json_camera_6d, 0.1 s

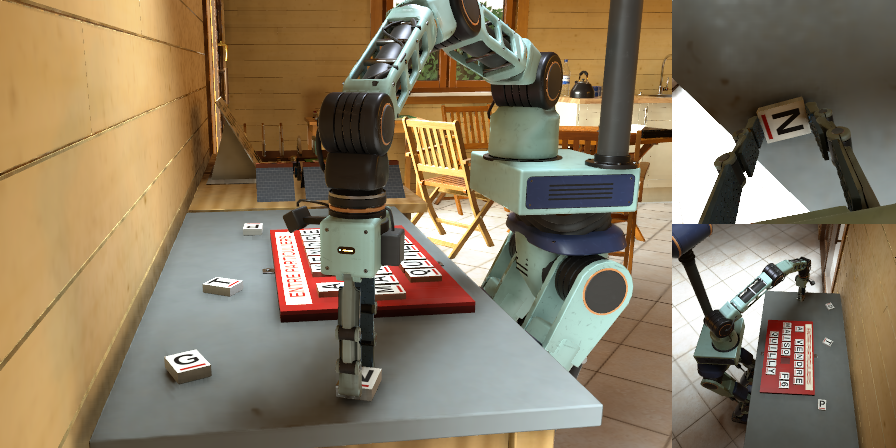R 25 165 770, 1 97 24, 28 -23 93, 53. Base. Camera 359, 0 -97 -23
{"arm": {"position": [0.025, 0.165, 0.770], "rotation": [-0.961, -0.058, 0.270, 0.276, -0.228, 0.934], "gripper": 0.053}, "base": [0.000, 0.000, 0.000]}

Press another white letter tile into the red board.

{"arm": {"position": [0.025, 0.139, 0.770], "rotation": [-0.967, -0.053, 0.249, 0.254, -0.228, 0.940], "gripper": 0.044}, "base": [0.000, 0.000, 0.000]}
